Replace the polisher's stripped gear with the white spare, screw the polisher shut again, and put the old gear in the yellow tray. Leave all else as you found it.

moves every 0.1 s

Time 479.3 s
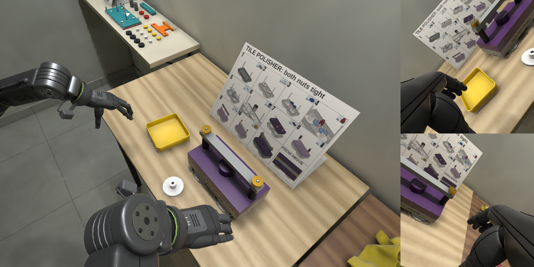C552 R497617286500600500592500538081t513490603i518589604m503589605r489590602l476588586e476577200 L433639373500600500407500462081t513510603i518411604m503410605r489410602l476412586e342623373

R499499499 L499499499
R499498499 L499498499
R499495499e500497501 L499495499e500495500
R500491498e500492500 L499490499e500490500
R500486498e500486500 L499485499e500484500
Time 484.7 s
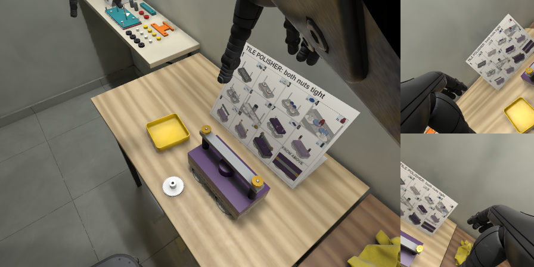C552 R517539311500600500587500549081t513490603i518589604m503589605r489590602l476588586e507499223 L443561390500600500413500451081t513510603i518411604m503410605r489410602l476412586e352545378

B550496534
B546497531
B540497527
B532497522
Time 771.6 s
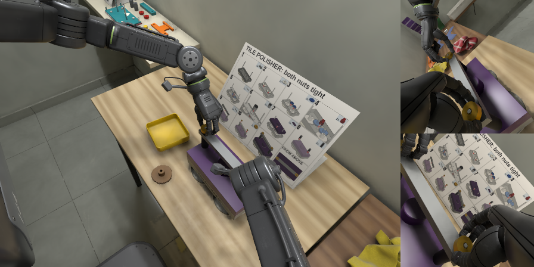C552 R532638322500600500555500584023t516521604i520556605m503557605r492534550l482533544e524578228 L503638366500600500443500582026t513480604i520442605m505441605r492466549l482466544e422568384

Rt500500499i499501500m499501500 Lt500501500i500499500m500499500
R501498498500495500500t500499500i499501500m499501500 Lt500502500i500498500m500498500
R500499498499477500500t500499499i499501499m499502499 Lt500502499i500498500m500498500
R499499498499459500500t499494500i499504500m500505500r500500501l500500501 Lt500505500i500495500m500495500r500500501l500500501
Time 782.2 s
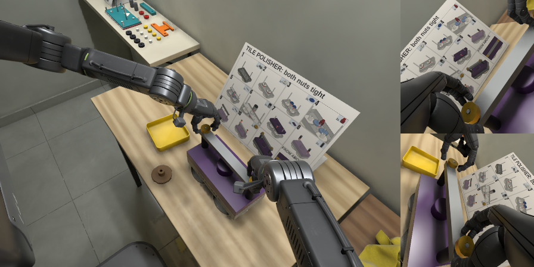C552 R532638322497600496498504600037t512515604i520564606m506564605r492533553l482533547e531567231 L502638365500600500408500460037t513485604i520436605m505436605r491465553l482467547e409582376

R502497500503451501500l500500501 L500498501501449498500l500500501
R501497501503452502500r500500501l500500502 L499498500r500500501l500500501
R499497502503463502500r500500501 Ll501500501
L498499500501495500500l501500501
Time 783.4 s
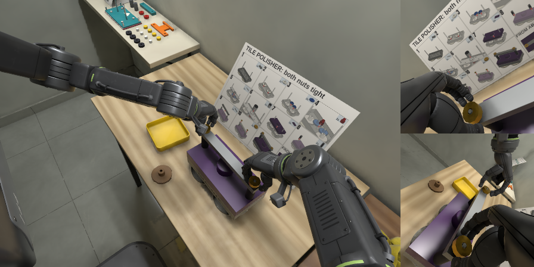C552 R533638322498600498443500582033t512517604i520561606m506562605r492534555l482533550e532567238 L503638366501600501435501424033t513484604i520438605m505438605r491466555l482467550e413588369

R499500499502500498500t500504500i500495500m500495500 Lt500496500i500505500m500504500
R499500499t500501500i500498500m499500500 L499500499t500496500i500505500m500504500
Rt502515496i499491498m499493498r500500499l500500499 L499499499500502500500t500501500m500504500
Rt504533486i498482493m499484493r500500498l501500498 L499499499500511500500t500490498i499505499m500504499
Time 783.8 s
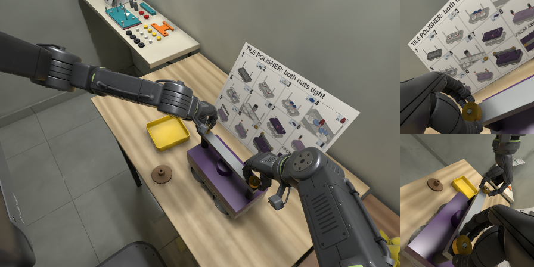C552 R533638322500600500443500582025t513521604i520558606m505559605r492534555l482533550e532567238 L503638366501600500434500425026t513481605i520443606m505442605r491466555l482467550e413588369

Rt505538481i497479492m500481492r500500497 L499499499500522500500t503470489i498515495m500513495r500500498l500500498e492487516
Rt504534484i497481493m500484493l501500498 L499499499500530500500t506455474i497524489m499521489l501500498
Rt503533485i497481493r500500498l501500498 L499499500500533500500t507453469i497527487m499523487r500500497
Rt502528489i498484495m499486495r500500498l500500498 L499499500500525500500t507454470i496528487m501523487l501499498
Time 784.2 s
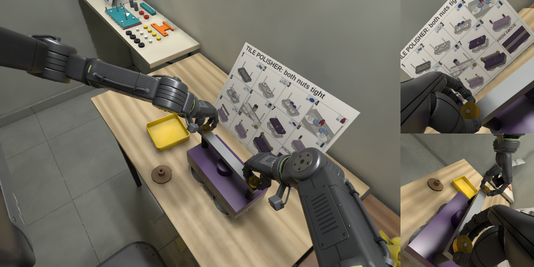C552 R533638322500600500443500582022t514523604i520556605m505557604r492534552l483533547e532567237 L503639365500600500417500445019t514477604i521445605m500445604r491466553l482467548e411584374

Rt501521493i498487497m499490497r500500498l500500498 Lt505457473i496526488m504521489r500500498
Rt500516495i498490498m500492498r499500498l500500498 Lt503460477i497524490m501520490r500500498l500500498
Rt499512497i498492498m500495498r499500498 Lt500465483i497520493m501516493r500500498l500500498
Rt499508498i499494498m500496499r500500498l500501498 Lt499472489i499516495m501513495r500500498
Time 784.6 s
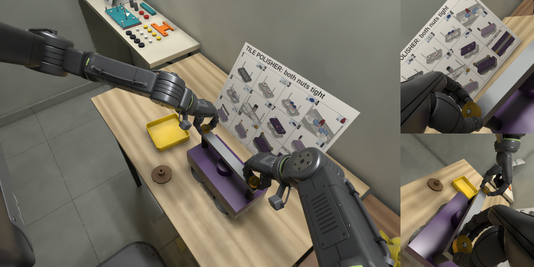C552 R533638322500600500443500582023t513522604i520557606m505558605r492534550l482533545e532567237 L503638366500600500410500456021t516477604i516443605m505444604r492466551l482467546e409582376

Rt499506499i499495499m500497499r500501498 Lt497479493i502513497m500509497r500500498l500500498
Rt499504499i500496499m500498500r500501499 L499499500500502500500t495486496i500509498m500506498r500499498l500499498
Rt499506499r500502500l500501500 L499499499500510500500t495490498i499507499m501504499r500499498
Rt499509498i499494499m500496499 L499499500500519500500t496492498i499505499m501503499
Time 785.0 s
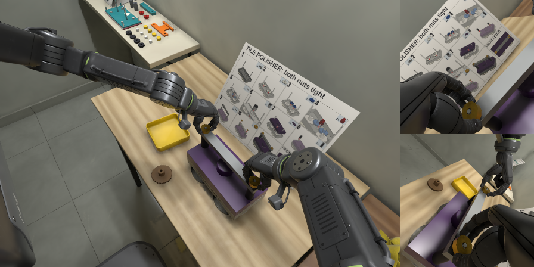C552 R533638322500600500443500582024t513521604i520557606m505558605r492535548l482534544e532567238 L503638366500600500409500458023t513479604i521444606m505443605r492466549l482466543e409582377

Rt499512497i499492498m500494498r500501499 L499499500500518500500t498490497i499507498m501505498r500499499l500499499
Rl500501499 Lt500486496i499508497m500507497
Rt500511497 Lt500481495i498510497m500509497r500499499
Rt499510497i499493498m500495498 Lt502473490i497514495m499513495
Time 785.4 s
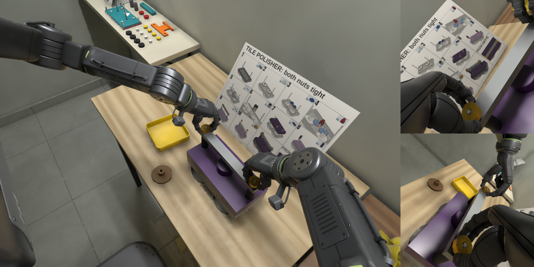C552 R533638322500600500443500582024t513521604i521557606m505558605r492536548l482535543e532567237 L503638366500600500404500472022t512479604i521444605m505443605r492465548l482465543e408579379

Rr499501499 Lt503466485i497518494m499516493
Rt499511497 Lt503467485r500499500
Rt500516495i498490497m500492497 L499499500500502500500t503469487i497517494
Rt501521493i498488496m500490496 L499500500500512500500t503472488i497516494m500514494
Rt501522493i498487496m500489496 L499500500500521500500t502476491i497514495m500512495
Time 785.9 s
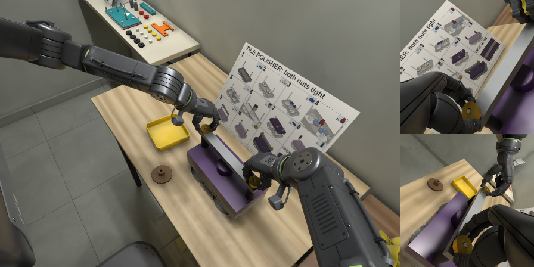C552 R533638322500600500443500582023t513522604i520557605m505558605r491536547l482535543e532567238 L503638366500600500403500476021t512478604i521445605m504444605r492464547l482465543e408579379

Rt501523492 L499499500500521500500t501480493i498511496m501509496
Ri498487496 Lt500483495i498510497m501508497
Rt500521494i498488497m500490497 Lt500484495i498509497
Rt500518495i498490497m500492497 Lt500483495i498511497
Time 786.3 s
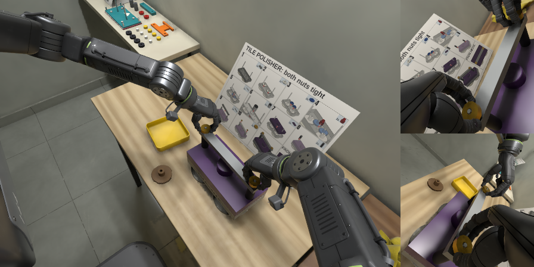C552 R533638322500600500443500582023t513522604i521556605m505557605r491536547l482535543e532567237 L503638366500600500400500493022t513478604i521444605m505443605r492464547l482465543e409575382

Rt500515496i498491498m500493498 Lt501480494i497512497m500510497
Rt499510497i499493498m500495498 Lt501475491i497514495m499512495
Rt499506499i499495499m500497499 L499499499500502500500t501474490i497515495
Rt499504499i499496499r500500501l500500501 L499500499500513500500t501475491
Rt499507499i499494499m500496499r500499501l500499501 L499500500500523500500
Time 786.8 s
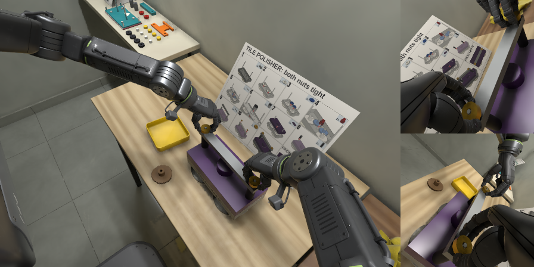C552 R533638322500600500443500582024t513521604i520557606m505558605r491536547l482535543e532567237 L503638366500600500400500497021t513478604i520444605m504444605r492464547l482465543e409575382

Rt499512497i499492498m500494498 L499499500500522500500
Rt500515496i499491498m500493498
Rt500514496r500501499l501500499
Rt499513497i499492498m500494498
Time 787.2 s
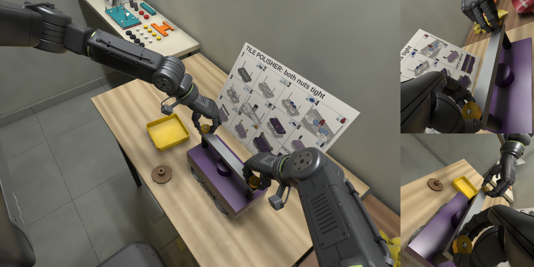C552 R533638322500600500443500582023t513521604i520557606m506558605r491536548l481534543e532567237 L503638366500600500401500515021t513478604i520444605m504444604r492464547l482465543e410571385

Rt499511497l500501499
Ri499493498m500495498
Rt499509498 L499499500500503500500e504495502
Ri499494498m500495499 L499500499500513500500e508489505
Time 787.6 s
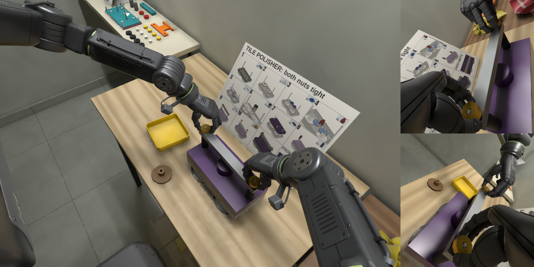C552 R533638322500600500443500582024t513521604i521557606m506558605r491536547l481535543e532567237 L503638366500600500402500517021t513478604i520444605m504444604r492464547l482465543e410571385

Rt499511497i498493498 L499499500500523499500
Rt500513497i498492498m499493498 L500499500500522499500
Rt500514496i498491498
Ri499491498
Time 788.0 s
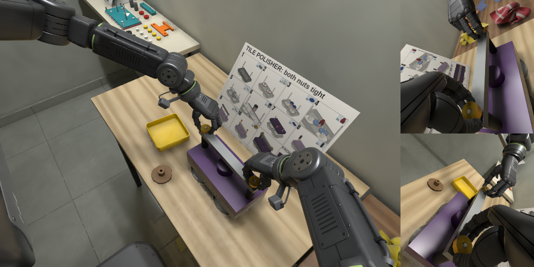C552 R533638322500600500443500582023t513521604i520557606m505558605r491536547l481535543e532567238 L503638366501600500407501537021t514478604i520444605m504445604r492464547l482465543e413567387

hold
Lt498475490m501510496
Rt499513497i499492498 L499499499
Rt499511497m500494498 Lt498481494i498511497m501508498
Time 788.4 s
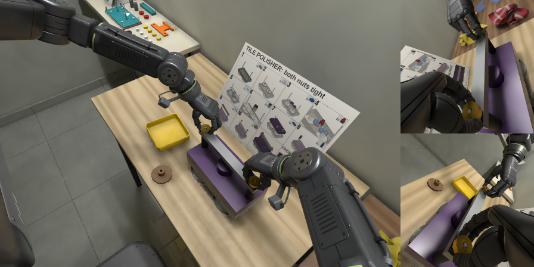C552 R533638322500600500443500582023t513521604i520557606m505558605r491536547l481535543e532567238 L503638366501600500407501538021t514478604i520444605m505444604r492464547l482465543e413567387

L499498499501500500500t499493499i499504499m500503499
Ri499493498m500495498 L498497499501500499500t500501500i500499500m499500500
Rt499510497 Lt500501500i500499500m499499499
Rt499511497 L498498498501497500500t500502500i500499500m500498500
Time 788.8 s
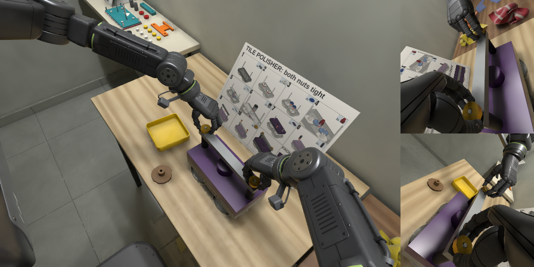C552 R533638322500600500443500582024t513521604i521557605m505558605r491536547l481535543e532567237 L503638366501600500407501537026t515480605i520442606m504442605r492464547l482465543e413567387

Rt500515496i498491498m500493498 L498499498500480500500t500502500i500498500e490516492
Rt500521494i498488497m500490497 L499500498500459501500t500505500i500495500m500495500r500501501l500501501
Rt501522493m500489496 L499499498500441500500t499505500i500494499m501493500r500500503
Rt500521493m500490496 L500498500500430498500t498503500i500496500m501493500r500502505l500502504
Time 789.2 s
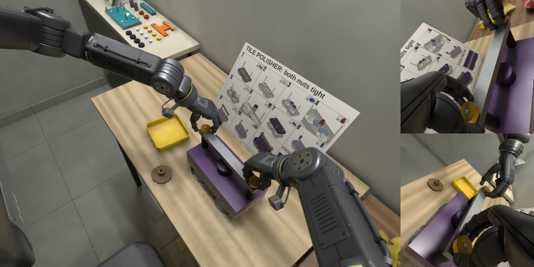C552 R533638322500600500443500582023t513522604i520556606m505557605r491536547l481535543e532567237 L502638365498600500400498498036t514485605i520437605m504436605r492464549l481466543e409573383

Rt500517495i498490497m500492497 L501497502501424497500i500499500m501497500r500501503e504545462
Rt499513497i499492498m500494498 L501497502501423497500m501501500r500502503l501502503e518541460
Rt499510498i499494499m500495499 L501497501502440497500r500501503l501500504
Rt498507499i499495499m500497499 L500498499502462498500m500502500
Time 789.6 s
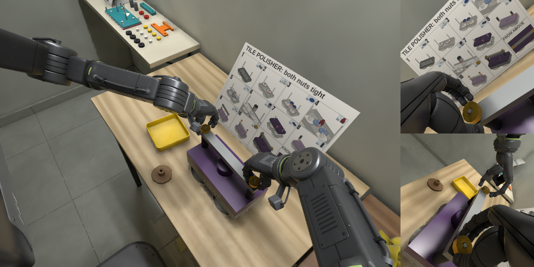C552 R533638322500600500443500582024t513521604i520557606m505558605r491536547l481535543e532567238 L502638366501600500428500431037t513485605i520436606m506436605r492466554l482468548e411586372

Rt498505499i499496499l501500501
Rt498504499m500498499r500499501l501499502 Lr500500501
Rt499503499i500496499r500499502 Lr500500501
Ri500497499r500499503l501499502
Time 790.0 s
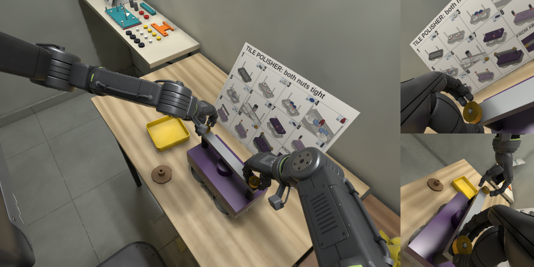C552 R533638322500600500443500582025t512520604i520557606m505558605r491535549l482534544e532567238 L502638366501600501435501424036t513485605i520436606m505436605r492466555l482467550e413588369

Rt499507499i499495499m500497499l500499502 Lt500498500i500503500m500501500
Rt500512497i499493498m500495498r500500501l500500501 L500500500500501500500t500495500i500506500m500505500
Rt500517495i498490497m500492497r500500499l500500499 L500501500499501501500i500506500
Rr500501498 Lt500495500i500506500m500505500
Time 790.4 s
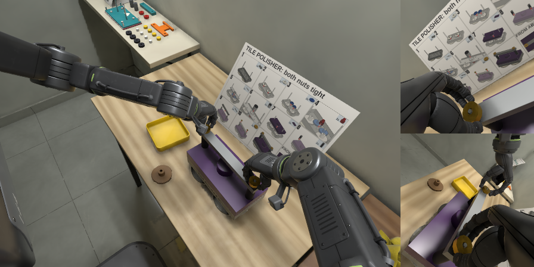C552 R533638322500600500443500582023t512522604i520557606m505558605r491535550l482534545e532567238 L503638366501600500435501424028t513481605i520441606m505441605r492466555l482467550e413588369

Rt500515496l500501498 Lt500496500i500502500m500505500
Rr500501498 Lt500498500
L499500499500501500500t501484495i498510497m500507497r500500499
L499500499500509500500t503467486i497519493m499514493r500500498l500500498
L499500499500519500500t504466484i497520492m499516492r500500497
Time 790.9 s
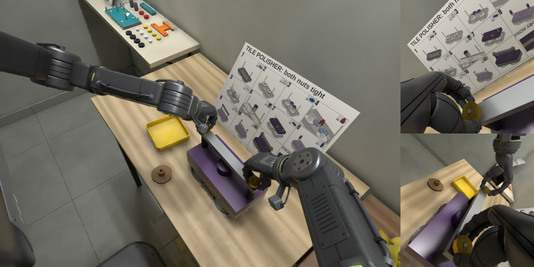C552 R533638322500600500443500582023t512522604i520557605m505558605r491536547l481535543e532567237 L503638366500600500433500426022t512478604i520443605m505443605r492466554l482467549e413588370

Rt500514496i499491498m500493498 L499500500500529500500t504466485i498521493m500516493
L499499500500533500500t505463481i497523491m500518492r500500498l501500498e488482521
Rt500513497 L499499500500527499500t502467485i497521493m501516494r500500498
Rt500512497i499492498m500494498l500500499 Li497520493m500515494r500500498l501500498
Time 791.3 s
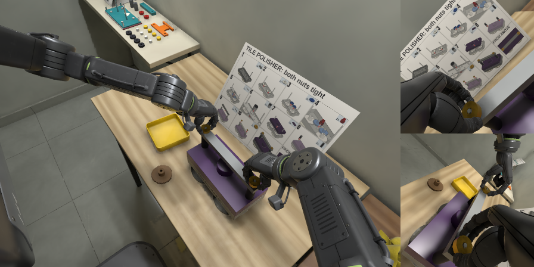C552 R533638322500600500443500582023t513521604i520556606m505557605r491536547l481535543e532567237 L503638366500600500414500450021t516477604i518443605m503445604r492467552l483467547e410584375

Rt499511497i499493498 Lt499469486i500520493m501513494r500500498l500500498
Rt499510498m500495499 L500500499500503500500t497476491i499515495m501509496r500500498
Rt499509498i499494499m500496499 Lt496479493i498513496m501508497r500500498l500500498
Lt495482494i497511496m501507497
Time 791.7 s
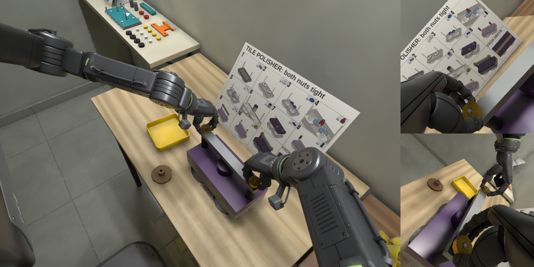C552 R533638322500600500443500582024t512521604i520556606m505558605r491536547l481535542e532567237 L502638366501600500411501455021t516478604i521444606m504445605r492467549l482467545e409582376

Rt499508498i499495499 L500500499500501500500t494486496i498509498m501505499r499499499l500499499
Rt499507499m500497499l501500501 L499500499500510500500t495487496m501504499l500499499
Rt499506499i499496499r500499501 L499500499500522500500t496482494i499511497m501507498
Rt499505499l501500502 L499500500500523500500t497479493i498513496m501509496r500499499l500499499
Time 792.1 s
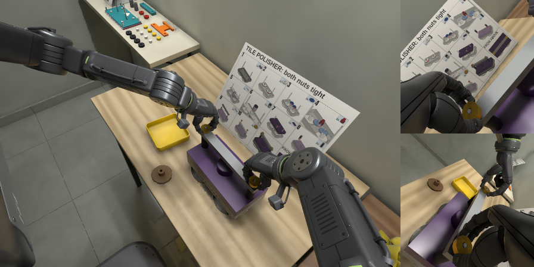C552 R533638322500600500443500582024t512521605i520557606m505558605r492536547l482535543e532567238 L503638366500600500407500463022t514478604i520443606m505444605r491466548l482466543e409581377

Rm500498499r500499502 L499499500500517500500t497477492i498514496m500510496
Rt499505499l500499502 Lt498474490i498516495m500511495r500499499
Rt499506499 Lt498473489m500512495r500499499
Rt499508498i499495498m500496499
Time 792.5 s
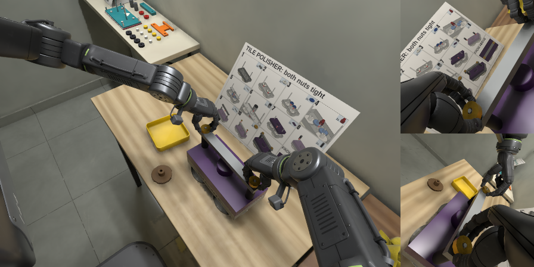C552 R533638322500600500443500582025t512520605i520557606m505558605r492535549l482534545e532567237 L503638366500600500403500476021t514478604i521444606m504444605r492465547l482465543e408579380

Rt499511497i499493498m500495498r500500499l500500499 Lt497474490r500499500
Rt499512497i499492498m500494498r500501498 L500500499500501500500t496477492i497514495m501510496
Rt500515496i499491498m500492498 L500500499500511500500t496479493i497513496m501509497
Rt500519494i499488497m500490497l500501499 L500500499500522500500t496480493i497512496m500508497
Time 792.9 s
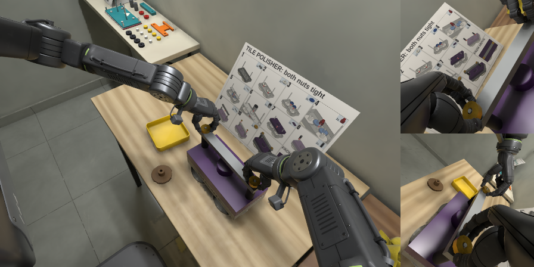C552 R533638322500600500443500582023t512521604i520557606m505558605r492536548l482534544e532567237 L503638366500600500402500479021t514478604i521444606m505444605r492464547l482465543e408578380

Ri498489497m500491497 L499499499500523500500t496481494
Rt500516495i498490497m500492497r500500499 Lt496482494i498511497m500507497
Rt500514497i498492498m500494498 L499499499500508499500t496480493i498513496m501508497
Rt499512497i499493498l501500499 Lt496478493i498514496m501509497
